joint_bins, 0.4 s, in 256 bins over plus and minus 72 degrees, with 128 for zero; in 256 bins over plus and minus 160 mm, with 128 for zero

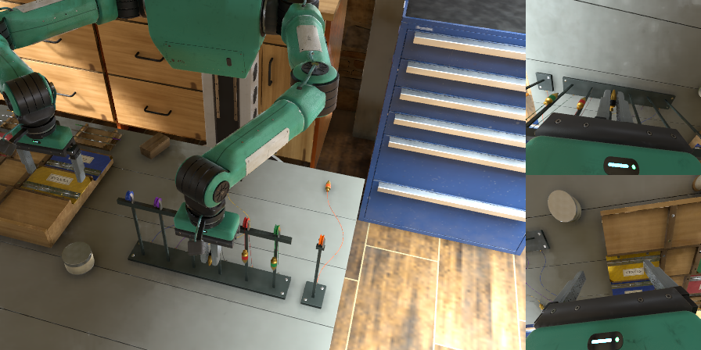R joints 93 33 -84 84 -88 98 -129, 668 -184 139, 0 0 -100, 0 -100 0, 110. L joints 95 17 -92 42 -87 94 -159, 804 214 124, -1 1 -100, -6 -100 -1, 12. Torso joints 517. Camera 1404 437 957, -71 -14 -69, -22 98 2

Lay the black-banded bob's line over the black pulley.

128 128 128 128 128 128 128 255 128 128 128 127 128 128 128 79 128
